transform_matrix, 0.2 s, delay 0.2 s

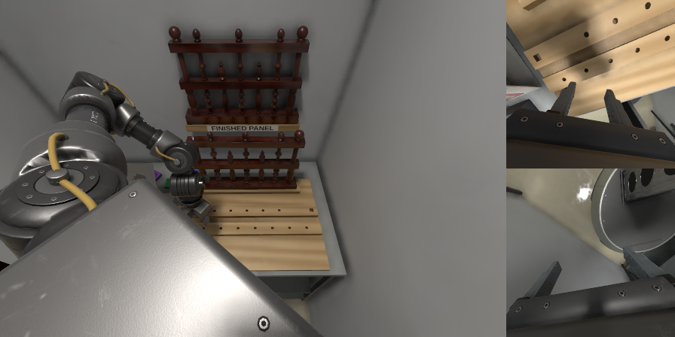R 10 -298 622, 1 2 -100, 1 100 2, 110. L 255 413 926, 0 1 -100, 7 -100 -1, 51. Base. Head 39 50. Camera 110 49 1609, 50 41 -77, 63 -78 0
right matrix: -1.000 0.010 0.008 0.010 0.010 1.000 0.019 -0.298 -0.007 0.019 -1.000 0.622; gripper: 0.110
left matrix: 0.997 0.073 0.000 0.255 0.073 -0.997 0.008 0.413 0.000 -0.008 -1.000 0.926; gripper: 0.051
base: 0.000 0.000 0.000
head: 0.682 0.871

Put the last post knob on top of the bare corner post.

left matrix: 0.935 0.354 0.000 0.179 0.354 -0.935 0.004 0.449 0.002 -0.004 -1.000 0.874
head: 0.681 0.871
